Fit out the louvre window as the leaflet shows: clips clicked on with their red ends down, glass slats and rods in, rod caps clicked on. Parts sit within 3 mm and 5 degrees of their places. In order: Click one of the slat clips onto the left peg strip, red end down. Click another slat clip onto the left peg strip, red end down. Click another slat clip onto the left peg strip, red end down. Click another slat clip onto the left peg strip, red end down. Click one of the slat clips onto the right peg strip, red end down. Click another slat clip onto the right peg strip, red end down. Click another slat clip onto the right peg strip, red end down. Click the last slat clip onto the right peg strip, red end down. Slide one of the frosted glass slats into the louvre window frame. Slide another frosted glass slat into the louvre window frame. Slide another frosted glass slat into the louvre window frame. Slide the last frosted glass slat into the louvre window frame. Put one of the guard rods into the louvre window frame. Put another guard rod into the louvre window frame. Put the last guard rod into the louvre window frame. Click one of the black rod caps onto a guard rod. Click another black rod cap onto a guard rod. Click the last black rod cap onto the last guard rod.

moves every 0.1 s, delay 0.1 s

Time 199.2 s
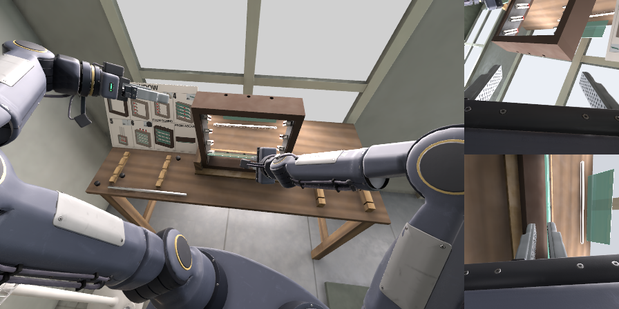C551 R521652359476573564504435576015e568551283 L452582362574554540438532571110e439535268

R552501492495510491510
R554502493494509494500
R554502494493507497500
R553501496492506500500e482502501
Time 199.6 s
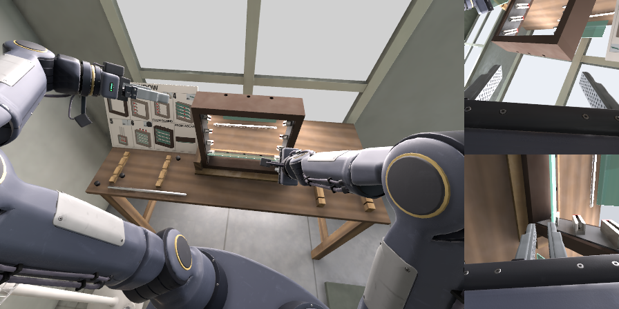C551 R543653356492581559508442581016e552544274 L452582362574554540438532571110e439535268

R552501499491505503500e494506509
R552500502489503504500e498510515
R550497504488501504500
R550495506487501502500
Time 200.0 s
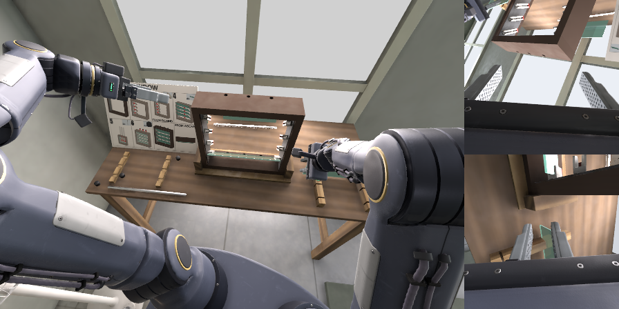C551 R566653357492588546515455588025e548546277 L452582362574554540438532571110e439535268

R549493508487500501500
R549492509486499499500
R550493509485498498500
R549495510485498496500
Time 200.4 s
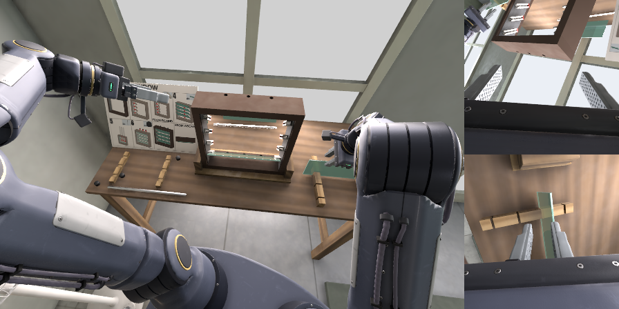C551 R588650360491596527515475596025e552554288 L452582362574554540438532571110e439535267

R547498511486499495500
R539503510488499495500
R530509507490499496500e516537524
R520514504493499497500e507533520
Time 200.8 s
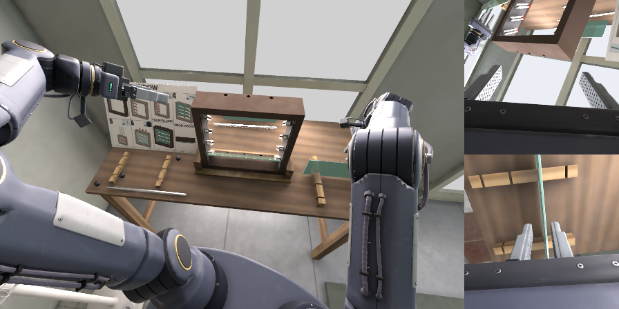C551 R606650365497600506512494599025e561569300 L452582362574554540438532571110e439535267

R510516502496499498500
R504510500498500498500
hold
hold
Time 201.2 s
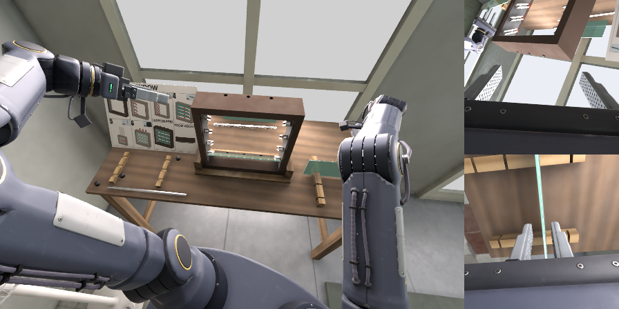C551 R611656366500600499511500599025e563579306 L452582362574554540438532571110e439535267

R503502499
R505505499501500501500
R504509499
R502513499
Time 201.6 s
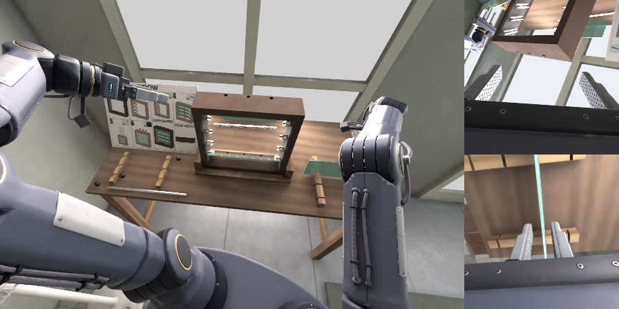C551 R612658366500600500511500599025e564580306 L452582362574554540438532571110e439535267

R500518499
R500520499
R500517499
R500512499
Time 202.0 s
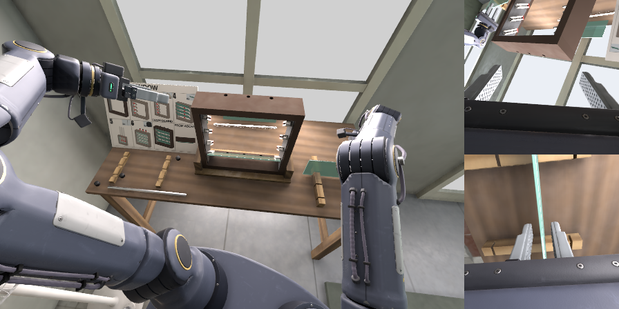C551 R612666366500600500511500599025e564583308 L452582362574554540438532571110e439535267

hold
R501501499
R500499499500500500474
hold
hold
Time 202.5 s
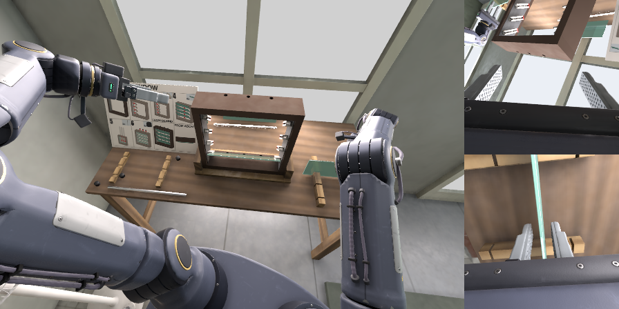C551 R612668366500600500511500599025e565585308 L452582362574554540438532571110e439535267

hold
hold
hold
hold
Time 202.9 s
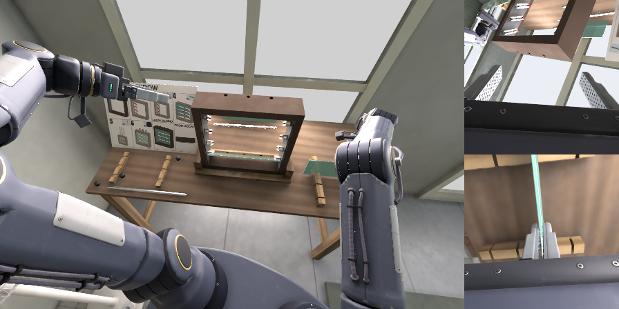C551 R612668366500600500511500599003e565585308 L452582362574554540438532571110e439535267

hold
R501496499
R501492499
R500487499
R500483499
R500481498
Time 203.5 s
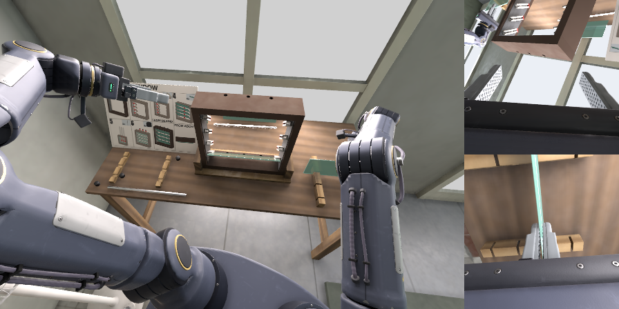C551 R612665366500600500511500599003e564583308 L452582362574554540438532571110e439535267

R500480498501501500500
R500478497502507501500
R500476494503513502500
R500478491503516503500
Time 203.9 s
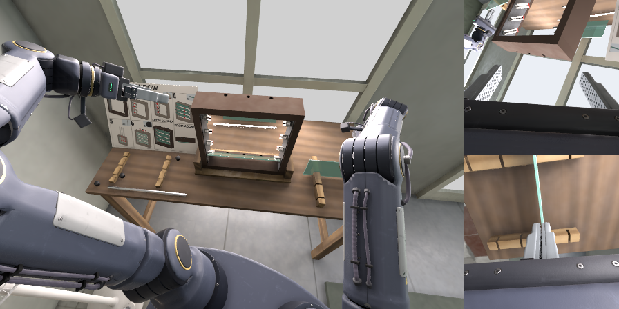C551 R612657366499600502516499599000e564579306 L452582362574554540438532571110e439535267

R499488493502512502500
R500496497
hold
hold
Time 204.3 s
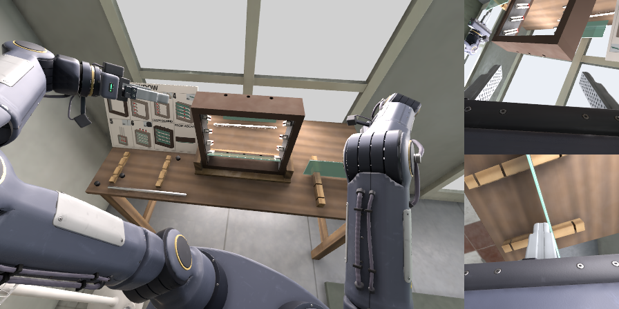C551 R612651363497600505532496595000e563574303 L452582362574554540438532571110e439535267

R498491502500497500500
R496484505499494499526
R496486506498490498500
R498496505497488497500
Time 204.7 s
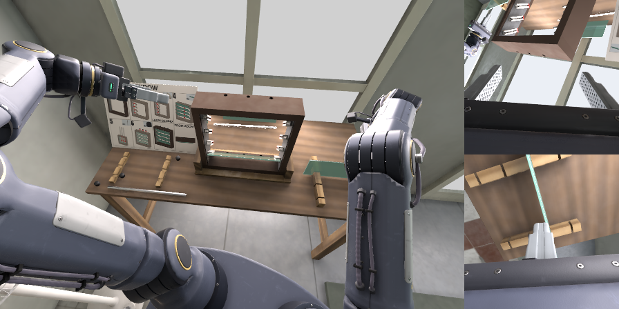C551 R611647365498600504528497596000e563574303 L452582362574554540438532571110e439535267

R501509502497490498500
R502520499498493500500
R502523498499495500500
R501520498
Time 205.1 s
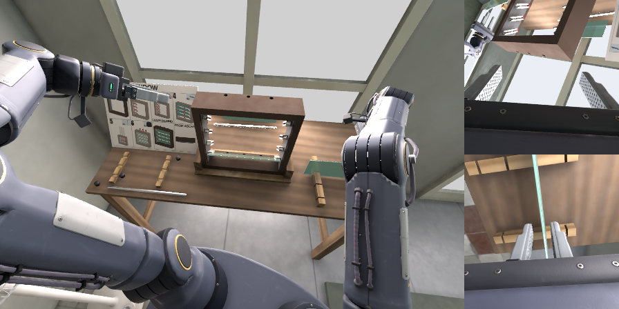C551 R611651366500600500513500599026e564577305 L452582362574554540438532571110e439535267

R500511498
hold
R500499499
hold
